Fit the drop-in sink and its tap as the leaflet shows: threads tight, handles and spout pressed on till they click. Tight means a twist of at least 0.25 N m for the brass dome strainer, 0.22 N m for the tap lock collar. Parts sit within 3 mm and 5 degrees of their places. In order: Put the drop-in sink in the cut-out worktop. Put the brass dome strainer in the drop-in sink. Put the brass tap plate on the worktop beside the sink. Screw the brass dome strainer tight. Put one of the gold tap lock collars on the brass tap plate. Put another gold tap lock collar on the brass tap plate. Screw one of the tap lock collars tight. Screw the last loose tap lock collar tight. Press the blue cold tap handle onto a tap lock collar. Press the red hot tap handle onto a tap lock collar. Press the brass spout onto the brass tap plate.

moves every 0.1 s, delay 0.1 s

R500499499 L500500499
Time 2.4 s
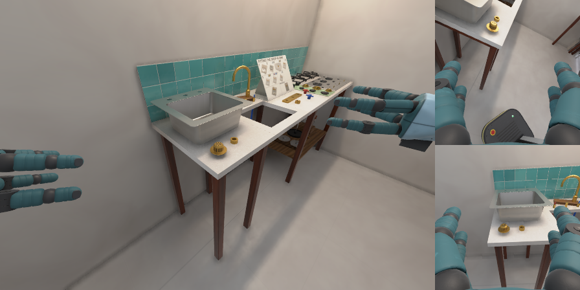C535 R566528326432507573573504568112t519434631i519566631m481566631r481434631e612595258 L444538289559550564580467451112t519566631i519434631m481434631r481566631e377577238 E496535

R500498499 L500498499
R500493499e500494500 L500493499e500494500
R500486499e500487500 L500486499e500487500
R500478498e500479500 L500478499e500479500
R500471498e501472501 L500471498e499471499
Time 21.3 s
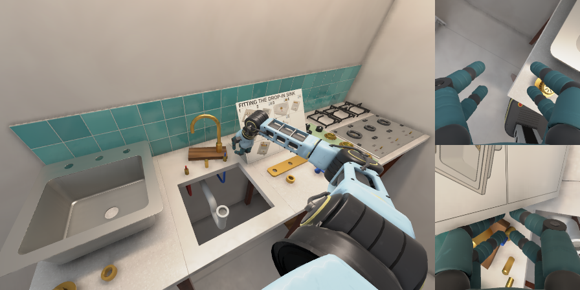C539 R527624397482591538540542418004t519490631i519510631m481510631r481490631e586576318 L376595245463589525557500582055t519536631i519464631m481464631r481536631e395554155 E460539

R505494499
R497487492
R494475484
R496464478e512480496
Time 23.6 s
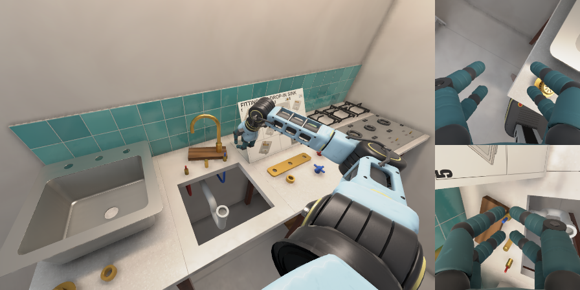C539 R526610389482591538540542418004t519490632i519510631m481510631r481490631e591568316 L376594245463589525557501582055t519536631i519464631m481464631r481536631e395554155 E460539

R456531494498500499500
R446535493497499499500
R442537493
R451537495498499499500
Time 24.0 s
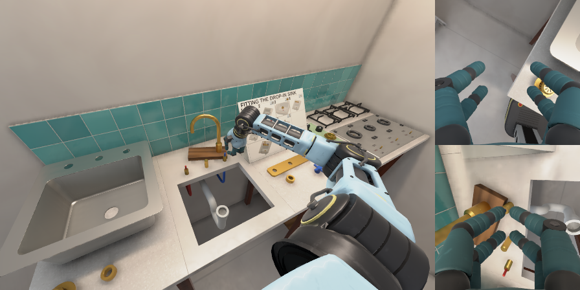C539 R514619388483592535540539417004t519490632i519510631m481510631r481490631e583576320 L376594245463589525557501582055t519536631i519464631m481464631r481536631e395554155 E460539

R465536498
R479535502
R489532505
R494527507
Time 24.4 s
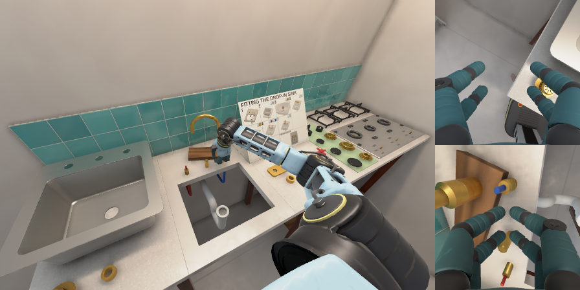C539 R500632387484593533541537417004t519490632i519510631m481510631r481490631e570587323 L376595245463589525557500582055t519536631i519464631m481464631r481536631e395554155 E460539

R495519510
R495511511
R495504511
R495501511
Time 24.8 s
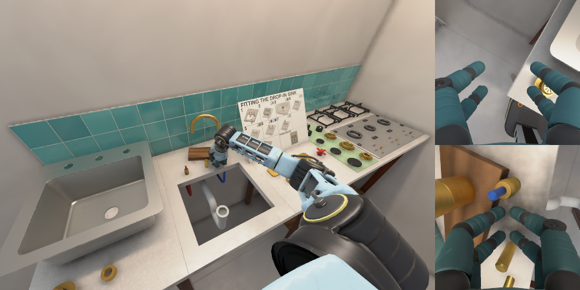C539 R498638390483593533541537417004t519490631i519510631m481510631r481490631e567589323 L376594245463589525557501582055t519536631i519464631m481464631r481536631e395554155 E460539

R495500512t500498500
R494500512
R494500512t500497501
R494500512t500496501
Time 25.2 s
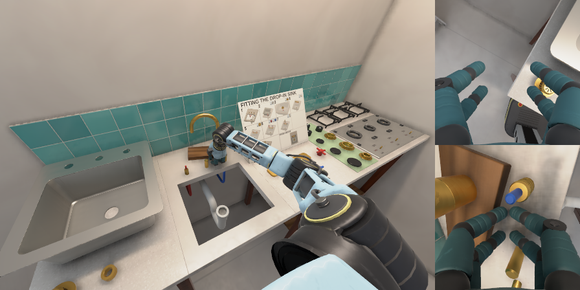C539 R496639394484593533541537417002t519492630i519510631m481510631r481490631e562590325 L376594245463589525557500582055t519536631i519464631m481464631r481536631e395554155 E460539

R495499512
R495499512t500495501
R495498510
R499494501
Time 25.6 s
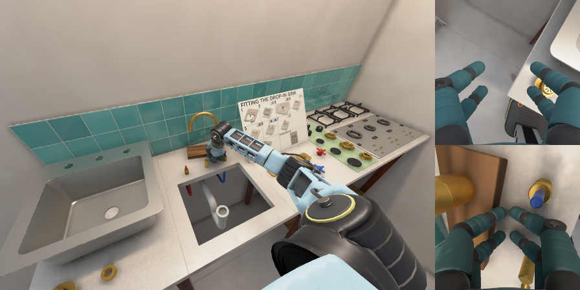C539 R495639398483593533541537417003t519491630i519510631m481510631r481490631e557590326 L376594245463589525557500582055t519536631i519464631m481464631r481536631e395554155 E460539

R505487491t500496502
R509474482
R512463478t500501500
R511461479t500503499
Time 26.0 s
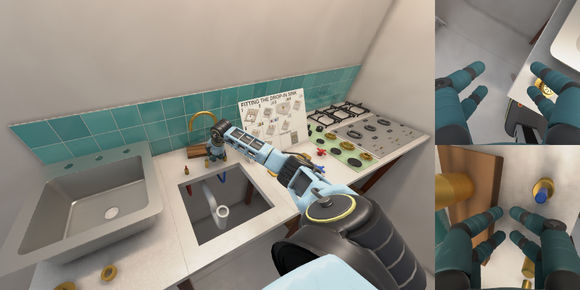C539 R495635396484593534541538417007t519487632i519510631m481510631r481490631e561589325 L376595245463590525557500582055t519536631i519464631m481464631r481536631e395554155 E460539

R509465483
R506477489
R503488494
hold
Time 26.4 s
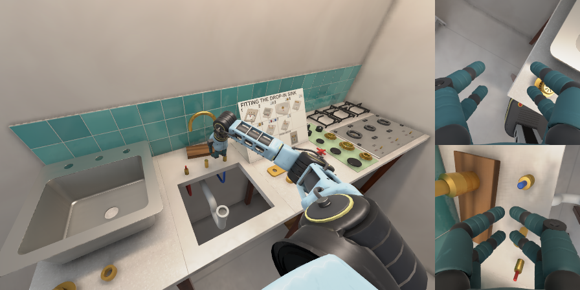C539 R498624391483593534541538417005t519489631i519510631m481510631r481490631e567585325 L376594245463589525557500582055t519536631i519464631m481464631r481536631e395554155 E460539

hold
hold
R497490495501496499500t500494500i500506500m500506500r500494500 L501499508499502499500t500501500i500499500m500499500r500501500
R491479491503490498500t500482500i500518500m500518500r500482500 L501498520499503498500
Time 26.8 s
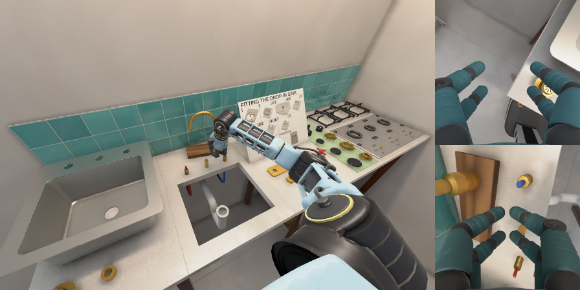C539 R498623391483593534541537417005t519489631i519510631m481510631r481490631e567585325 L376594245463590525557501582055t519536631i519464631m481464631r481536631e395554155 E460539

R481467484505481495500t500475500i500526500m500526500r500474500 L500497535498506497500
R472460479507473492500 L500496547497507496500
R465455473508466490500e480493510 L500496555496509496500
R462452471509463489500 L500495560496510496500
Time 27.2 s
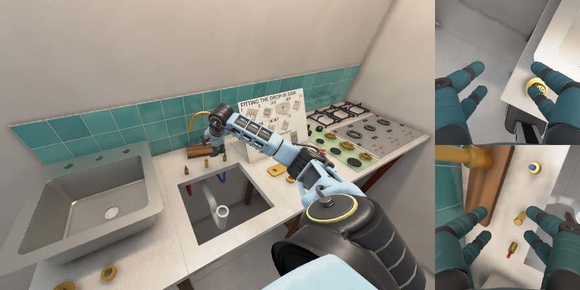C539 R492613386482592535560539430051t519466631i519533631m481533631r481467631e566583327 L376594257468592525562500578057t519536631i519464631m481464631r481536631e390558165 E460539

R460453469509461489500 L501495562496510496500
R459454467509461489500i500501500m500501500r500499500 L501495562496510496500
R458460466508460488500 L502495561496510496500
R456465465507460488500 L501495558496510496500
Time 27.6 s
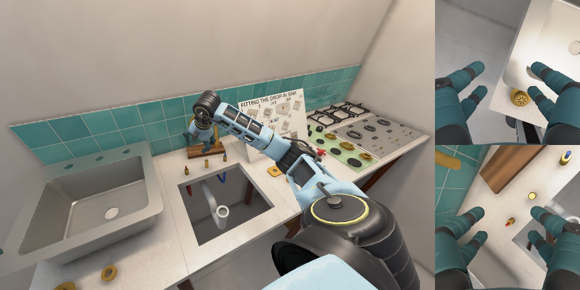C539 R477597375478591536589534470056t519464631i519536631m481536631r481464631e555579331 L376593278477595522571501570057t519537631i519464631m481464631r481536631e385563193 E460539

R454473464506460487500 L501496549497508497500
R452479463505460487500 L501496538498506497500
R451486462504460487500 L501498523
R450492460503460486500
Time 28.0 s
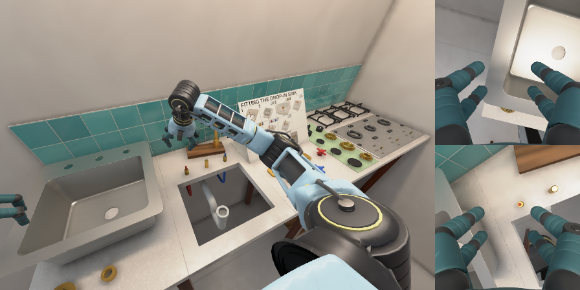C539 R464591365476592532597522509056t519464631i519536631m481536631r481464631e546576333 L376592291482596520576501565057t519537631i519464631m481464631r481536631e386563205 E460539

R449498460502461486500e452482500 L500499503501501500500
R450503461502463486500
R456505466501469488500
R465505473501475490500
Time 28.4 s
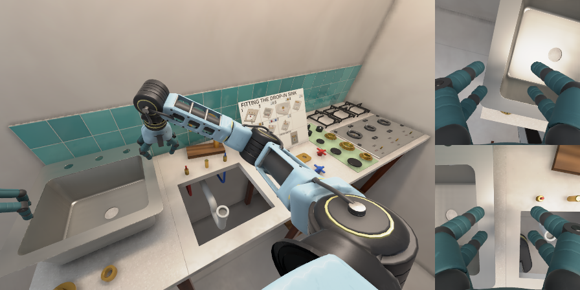C539 R446590351480595524585504552056t519464631i519536631m481536631r481464631e527569333 L376592293483596521577500564057t519537631i519464631m481464631r481536631e387562209 E460539

R479503483500484494500 L501499499
R490501491
hold
hold
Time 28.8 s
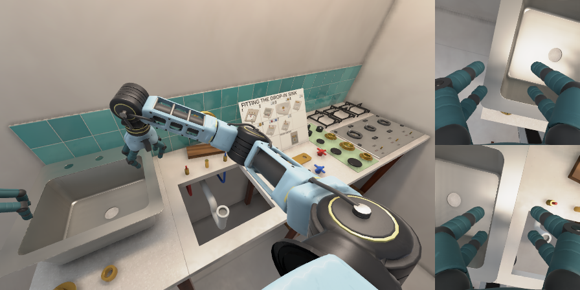C539 R441591347483596521577500564056t519464631i519536631m481536631r481464631e521568332 L376591293483596521577500564057t519537631i519464631m481464631r481536631e387562209 E460539

hold
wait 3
R502500500
hold
hold
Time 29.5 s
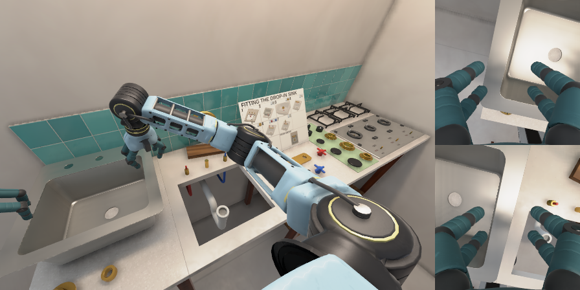C539 R441591347482596521577500564056t519464631i519536631m481536631r481464631e521568332 L376591293483596521577500564057t519537631i519464631m481464631r481536631e387562209 E460539

hold
B500501499
B501508493
B502521482
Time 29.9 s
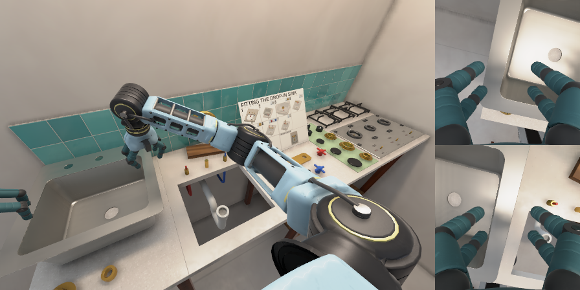C539 R441591347482596521577500564056t519464631i519536631m481536631r481464631e521568331 L376591293482596521577500564057t519537631i519464631m481464631r481536631e386562208 E460539

B503535468
B504546458
B505552453
B506554451
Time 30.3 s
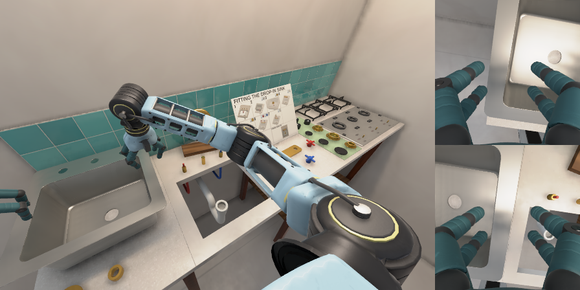C539 R440591347482596521577500564056t519464631i519536631m481536631r481464631e521568333 L376591293483596521577500564057t519537631i519464631m481464631r481536631e388562208 E460539

B506551454
B504543461
B503531472
L504498501500500501500 B501516484
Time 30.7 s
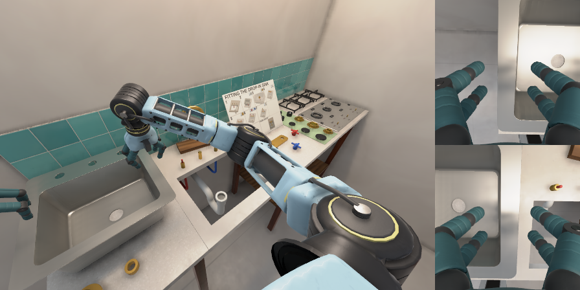C539 R441591347483596521577500564056t519464631i519536631m481536631r481464631e523568333 L377592294483596521577499564057t519537631i519464631m481464631r481536631e388562210 E460539

R505499501
hold
hold
L500500498
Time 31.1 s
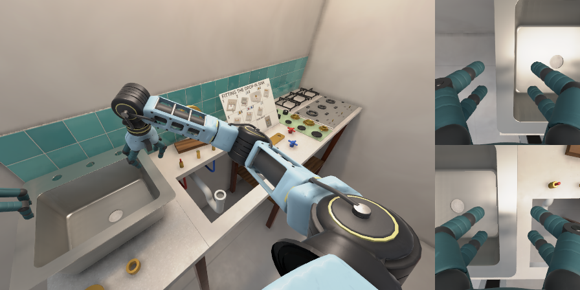C539 R441591347482596521577501564056t519464631i519536631m481536631r481464631e521568331 L376591293482596521577501564057t519537631i519464631m481464631r481536631e386562208 E460539

hold
hold
hold
hold
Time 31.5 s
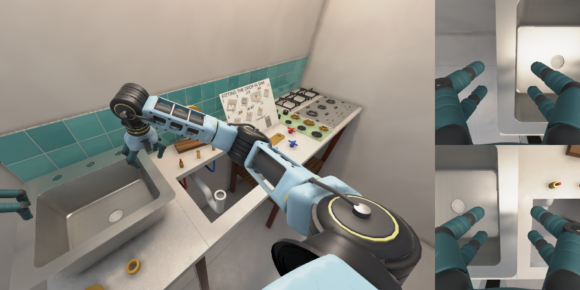C539 R441591347483596521577500564056t519464631i519536631m481536631r481464631e522568332 L376592293482596521577500564057t519537631i519464631m481464631r481536631e387562209 E460539

hold
hold
hold
R498504501497500497500 L499502501498500498500
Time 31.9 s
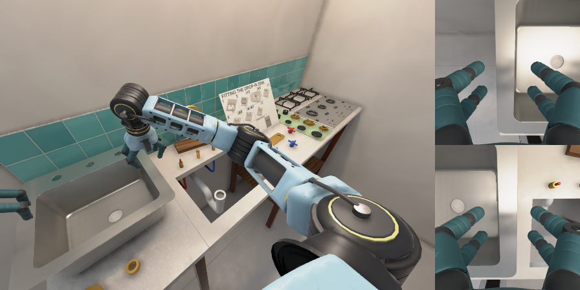C539 R441591347482596521577500564056t519464631i519536631m481536631r481464631e521568332 L376591293482596521577500564057t519537631i519464631m481464631r481536631e387562208 E460539

R496509505493500494500 L497506503495500496500
R492516509488500490500 L495511506491500493500
R489523512485500488500 L492515508488500490500
R490530511486500488500 L491521510487500489500
